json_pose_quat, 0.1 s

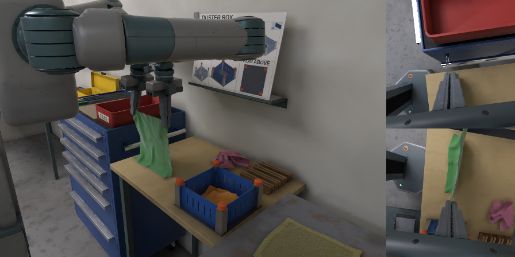R 449 20 1069, 0 0 -100, 99 12 0, 2. L 422 247 1065, -4 29 -96, 99 13 0, 2. Base. Camera -32 -847 1428, 54 77 -36, 82 -57 1
{"right": {"position": [0.449, 0.020, 1.069], "rotation": [0.001, 0.663, 0.749, -0.001], "gripper": 0.002}, "left": {"position": [0.422, 0.247, 1.065], "rotation": [0.113, -0.653, -0.743, -0.097], "gripper": 0.002}, "base": [0.000, 0.000, 0.000]}

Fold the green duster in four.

{"right": {"position": [0.465, 0.019, 1.049], "rotation": [0.002, 0.662, 0.750, 0.000], "gripper": 0.000}, "left": {"position": [0.437, 0.247, 1.044], "rotation": [0.110, -0.654, -0.742, -0.098], "gripper": 0.000}}
